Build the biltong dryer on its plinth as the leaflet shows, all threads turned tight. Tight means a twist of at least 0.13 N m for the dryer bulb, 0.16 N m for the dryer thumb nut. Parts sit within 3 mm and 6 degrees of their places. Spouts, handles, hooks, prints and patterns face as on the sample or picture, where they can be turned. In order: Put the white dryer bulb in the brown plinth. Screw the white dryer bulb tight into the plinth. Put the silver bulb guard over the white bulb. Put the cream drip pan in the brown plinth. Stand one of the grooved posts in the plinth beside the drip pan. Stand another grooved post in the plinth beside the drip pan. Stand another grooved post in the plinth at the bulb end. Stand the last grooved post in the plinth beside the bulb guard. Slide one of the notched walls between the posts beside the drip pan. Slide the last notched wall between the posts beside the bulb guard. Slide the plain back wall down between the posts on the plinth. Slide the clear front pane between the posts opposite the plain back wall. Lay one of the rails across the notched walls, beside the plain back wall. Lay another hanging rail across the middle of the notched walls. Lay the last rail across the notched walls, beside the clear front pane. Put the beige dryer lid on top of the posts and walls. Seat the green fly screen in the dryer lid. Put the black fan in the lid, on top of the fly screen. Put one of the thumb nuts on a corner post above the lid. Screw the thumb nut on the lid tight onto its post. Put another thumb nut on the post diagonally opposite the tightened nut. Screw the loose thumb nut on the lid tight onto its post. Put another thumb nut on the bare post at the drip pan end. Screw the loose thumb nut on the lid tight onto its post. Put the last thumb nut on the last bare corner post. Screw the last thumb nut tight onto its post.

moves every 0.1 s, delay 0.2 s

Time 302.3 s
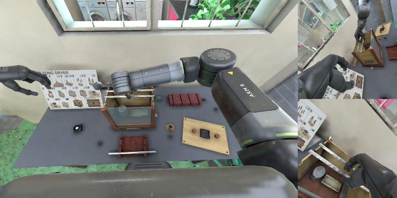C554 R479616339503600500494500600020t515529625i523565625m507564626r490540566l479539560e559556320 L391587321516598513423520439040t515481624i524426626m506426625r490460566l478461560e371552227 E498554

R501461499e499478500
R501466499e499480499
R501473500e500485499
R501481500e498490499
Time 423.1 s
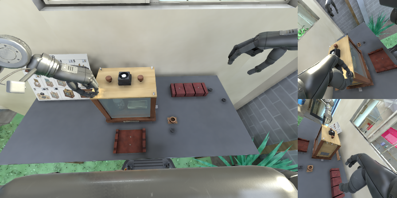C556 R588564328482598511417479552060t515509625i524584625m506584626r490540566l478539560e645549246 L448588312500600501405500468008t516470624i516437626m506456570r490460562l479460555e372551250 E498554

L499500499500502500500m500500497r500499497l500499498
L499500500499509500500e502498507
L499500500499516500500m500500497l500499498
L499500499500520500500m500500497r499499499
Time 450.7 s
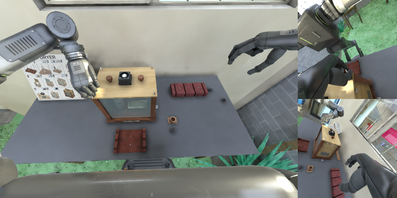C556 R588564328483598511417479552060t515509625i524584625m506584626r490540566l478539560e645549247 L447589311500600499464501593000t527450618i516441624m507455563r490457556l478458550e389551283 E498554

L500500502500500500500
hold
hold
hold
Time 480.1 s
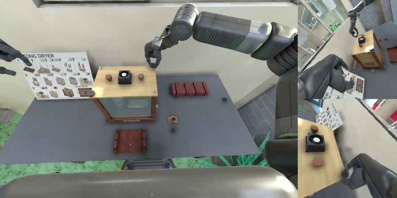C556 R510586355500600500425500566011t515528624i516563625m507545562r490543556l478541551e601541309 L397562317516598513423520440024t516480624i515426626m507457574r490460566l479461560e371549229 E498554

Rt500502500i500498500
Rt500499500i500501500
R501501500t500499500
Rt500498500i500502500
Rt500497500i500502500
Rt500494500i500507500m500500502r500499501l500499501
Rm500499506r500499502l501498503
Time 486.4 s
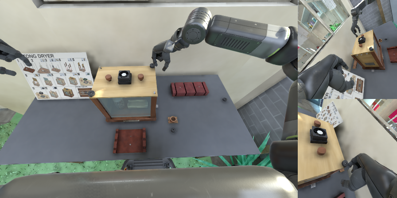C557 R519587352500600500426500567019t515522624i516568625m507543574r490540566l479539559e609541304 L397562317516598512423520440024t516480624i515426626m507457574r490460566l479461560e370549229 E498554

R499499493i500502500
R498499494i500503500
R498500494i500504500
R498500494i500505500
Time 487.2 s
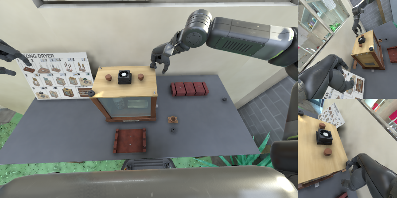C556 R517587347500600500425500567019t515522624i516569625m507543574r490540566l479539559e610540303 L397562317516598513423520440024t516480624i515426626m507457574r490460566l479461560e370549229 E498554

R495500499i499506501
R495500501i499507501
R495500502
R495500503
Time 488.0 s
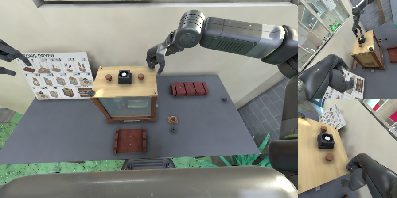C556 R512587347500600500425500566021t515522624i516573626m507543574r490540566l479539559e606540306 L397562317516598513423520440024t516480624i515426626m507457574r490460566l479461560e371549229 E498554

R499499506i498503500
R500499506
R501499507i498501500
R502499507i499500500
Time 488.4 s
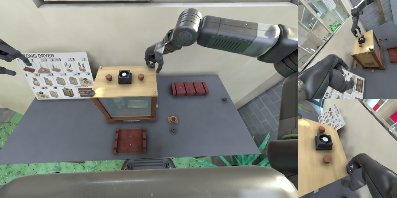C556 R511587349500600500425500566023t515522624i515576625m507543574r490540566l479539559e605540307 L397562317516598513423520440024t516480624i515426626m507457574r490460566l479461560e371549229 E498554

R504499506i499498500
R505499505i500497500
R505499505
R506500505i500495500
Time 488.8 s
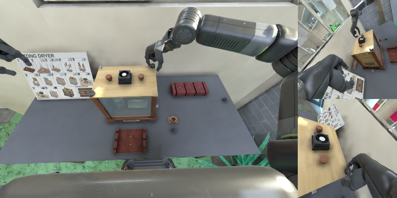C556 R511587351500600500425500566023t515522624i514577626m507543574r490540566l479539559e604541307 L397562317516598513423520440024t516480624i515426626m507457574r490460566l479461560e371549229 E498554

R506500504i500495500
R507499503i500494500
R507499501i500494499
R508500500i501493499
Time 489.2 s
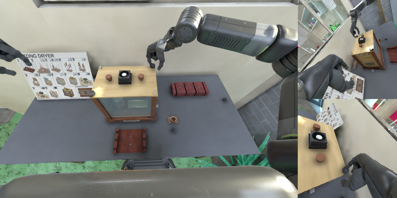C556 R513587353500600501425499566023t515522624i514576626m507543574r490540566l479539559e604541307 L397562317516598512423520440024t516480624i515426626m507457574r490460566l479461560e371549229 E498554

R508500499i501493499e504496497
R508499498i501492499e504497497
R508499497e503500498
R507499495i501491499e503501498
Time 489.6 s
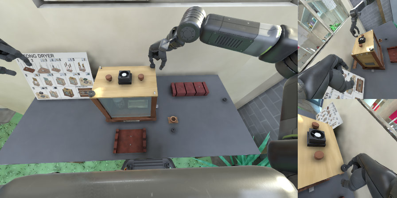C556 R515587354500600501425499566022t515522624i514575626m507543574r490540566l479539559e606541306 L397562317516598512423520440024t516480624i515426626m507457574r490460566l479461560e371549229 E498554

R507499494e504499497
R506499494i502490499
R505500493
R503500492
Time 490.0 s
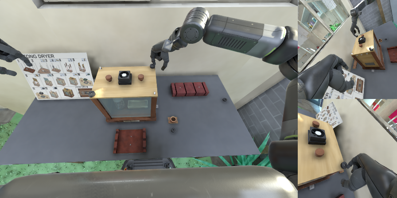C556 R518587353500600501425499567022t515522624i514574626m507543574r490540566l479539559e608541304 L397562317516598512423520440024t516480624i515426626m507457574r490460566l479461560e371549228 E498554

R502499492i501497499
R502499492i500500499
R501499493i500502500
R500499495i499505501
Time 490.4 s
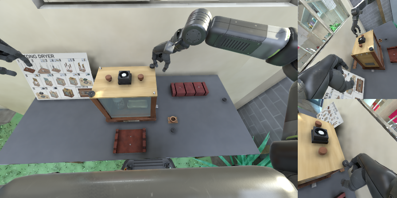C556 R518587351500600500425499566017t515522624i516565624m507543574r490540566l479539559e609541304 L397562317516598513423520440024t516480624i515426626m507457574r490460566l479461560e370549229 E498554

R499499495i499506501
R499499494
R498500494i500505501
R496500495i500505501
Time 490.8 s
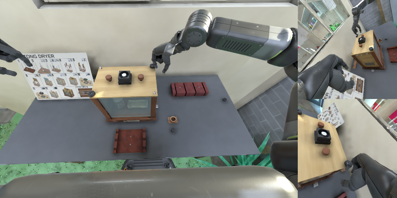C556 R518587348500600500425500567019t515522624i515569625m507543574r490540566l479539559e610541303 L397562317516598512423520440024t516480624i515426626m507457574r490460566l479461560e370549229 E498554

R494500496i500505501
R494500498i500506501
R495500498
R495500499
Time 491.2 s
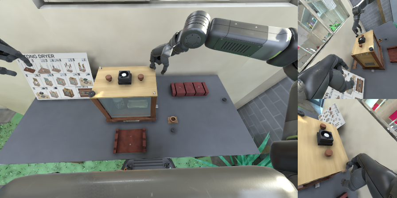C556 R516587347500600501425500566020t515522624i515570625m507543574r490540566l479539559e609541304 L397562317516598513423520440024t516480624i515426626m507457574r490460566l479461560e370549229 E498554

R495500501i499507500
R495499503
R495499503
R495499502500500500500i499510501
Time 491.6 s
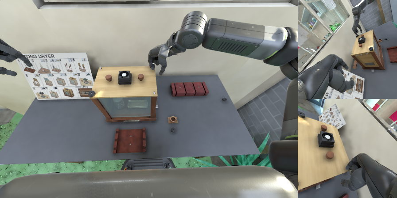C556 R514587346500600500425500566019t515522624i516569625m507543574r490540566l479539559e608541305 L397562317516598513423520440024t516480624i515426626m507457574r490460566l479461560e370549229 E498554

Ri499509501
hold
hold
R499499498i499504500
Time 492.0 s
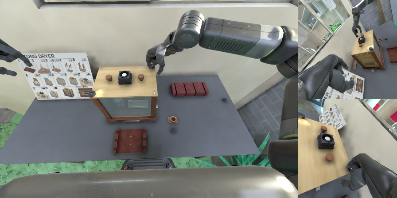C556 R513587346500600500425500566022t515522624i515574625m507543574r490540566l479539559e606540306 L397562317516598513423520440024t516480624i515426626m507457574r490460566l479461560e371549229 E498554

R495499498
R491499506i499500500 L501499500
R492500515t500501500i500497500
R497500520i500494500e489499506
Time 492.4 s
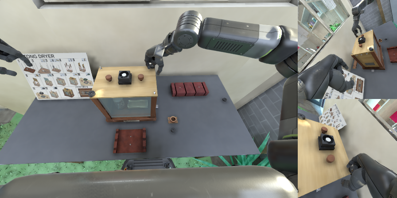C556 R511587346500600500425500566024t515522624i514578626m507543574r490540566l479539559e605540306 L397562317516598513423520440024t516480624i515426626m507457574r490460566l479461560e371549229 E498554

R503499521t500499500i501497500
R504498513t500505499i501494499r500500499
Rt500501500i500497500r499500500
Rt500502500i500496500
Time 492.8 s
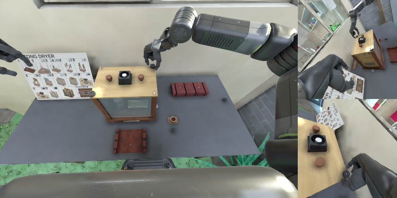C556 R510587355500600500425500566021t515522624i515574626m507543574r490540566l479539559e601540309 L397562317516598513423520440024t516480624i515426626m507457574r490460566l479461560e371549229 E498554

Rt501505499i501493499m500500497r500501498l500501498
Rt500499501i500499500m500500501r501500500l501500500
Ri500502500r500500501
R502500499t500496501l500500501
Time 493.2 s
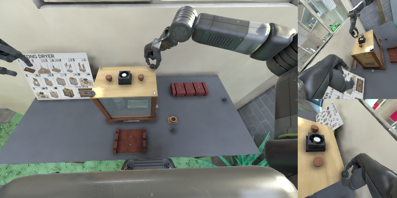C556 R510587355500600500425500566014t515526624i516567625m507543572r490540565l478540558e601541309 L397562317516598512423520440024t516480624i515426626m507457574r490460566l479461560e371549229 E498554

Rt500499500l500500501
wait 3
Rt500504500i500498500
Rt500506500i500496500
Rt500506500i500496500
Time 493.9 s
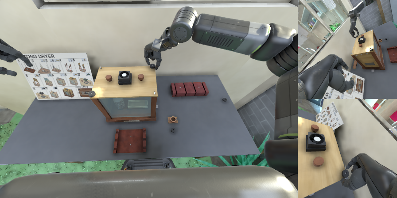C556 R510587355500600500425500566019t515523625i515571625m507543575r490540566l479539560e601541309 L397562317516598512423520440024t516480624i515426626m507457574r490460566l479461560e371549229 E498554

Rt500505500i500495500
Rt500500499i500495500
Ri500495500
Rt501509498i501493498m500500499r500500499l500500499
Rt502518495i502486495m500500497r500500497l500500497
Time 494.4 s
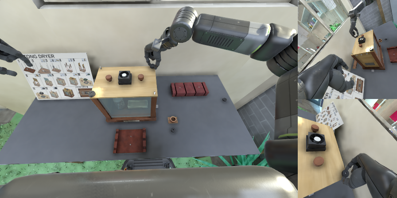C556 R510587355500600500425500566012t515527625i515566626m507543575r490540566l479539560e601541309 L397562317516598513423520440024t516480624i515426626m507457574r490460566l479461560e371549229 E498554

Rt501516496i501490496l501500497
Ri501490497m500500497r500500497
Rt502515496i502488496m500500497r500500497l501501497
Rt502516496i502486496m500500497
Rm500500497r500500497
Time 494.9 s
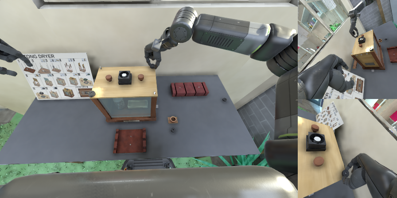C556 R510587355500600500425500566010t514529624i515565625m507543572r490540563l479539557e601541309 L397562317516598512423520440024t516480624i515426626m507457574r490460566l479461560e371549229 E498554

R501499500500502500500t503517495i502485495m500500497r500501497l500500498
R501499500500509500500t503518495m500500497l500500498
R501499500500516500500t503520494i502482494m500500497r500501497l500500498
R501498500500519501500t504522493i503480494m500500497l500501498
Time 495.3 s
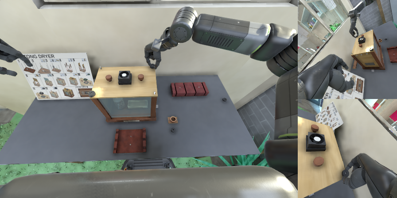C556 R510587355500600500426500567009t514529624i515565625m507544568r490540560l479540554e601541309 L397562317516598513423520440024t516480624i515426626m507457574r490460566l479461560e371549229 E498554

R501498500500520500500t503523492i503480493r500501498
R501499500500520500500t504523492m500501498
R501499499501521500500r500501499l500501499e488491504
R501499500500521500500
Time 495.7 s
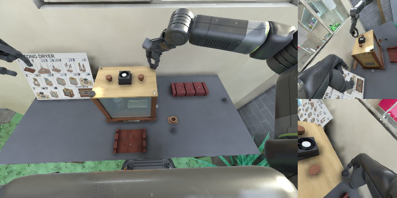C556 R510587355500600500446500584009t514530624i516564625m507544564r490541557l478541552e599539309 L397562317516598512423520440024t516480624i515426626m507457574r490460566l479461560e371549229 E498554

R501499500500520500500
R501499500500520500500r500501499
R501499500500521500500
R501499499500520500500e482492504
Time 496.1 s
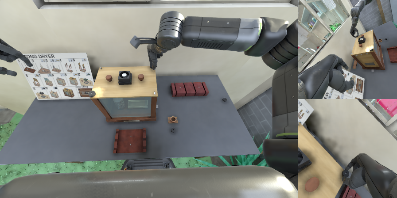C556 R510587355500600500474500597009t513530624i515564625m507545563r490542556l478542551e594536311 L397562317516598513423520440024t516480624i515426626m507457574r490460566l479461560e371549229 E498554

R501499500500520500500
R501499500500520500500
R502498499500521500500
R502499499500521500500t508523492
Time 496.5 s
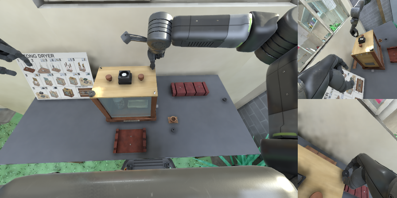C556 R510587355500600500504500600010t512529624i515564625m507545563r490543556l478542551e587533313 L397562317516598512423520440024t516480624i515426626m507457574r490460566l479461560e371549229 E498554

R501499499500520500500
R500499500500520499500
R501499499500520499500e478496503
R501498499500520500500t510523492
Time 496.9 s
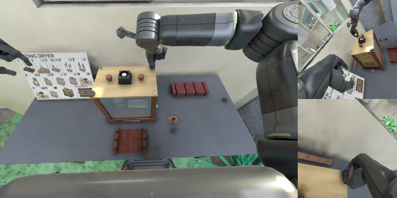C556 R510587355499600500535500594009t512530624i515564625m507545563r490543556l478542551e580533314 L397562317516598513423520440024t516480624i515426626m507457574r490460566l479461560e371549229 E498554

R501498499500519500500
R501499499500512500500
hold
Rt512523492
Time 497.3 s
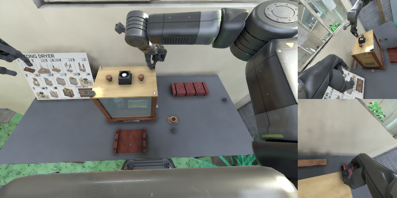C556 R510587355500600500561500579008t510530624i516563625m507545563r490543556l478542551e571532316 L397562317516598512423520440024t516480624i515426626m507457574r490460566l479461560e371549229 E498554

hold
R501498499500501500500t512524492i503480493
R501498499500505500500t512525491i503479492e493497500
R501499499500508500500t513526491e492494499
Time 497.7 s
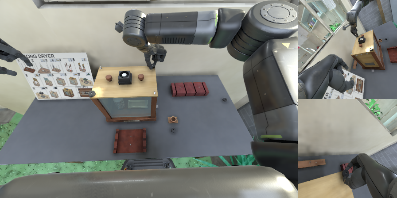C556 R510587355500600500563500577008t511530624i516564625m507545563r490543556l478542551e571533316 L397562317516598512423520440024t516480624i515426626m507457574r490460566l479461560e371549229 E498554

R500499499500509500500e489493499
R501498499500509500500
R501498499500510500500e490495499
R501499499500509500500e490492498
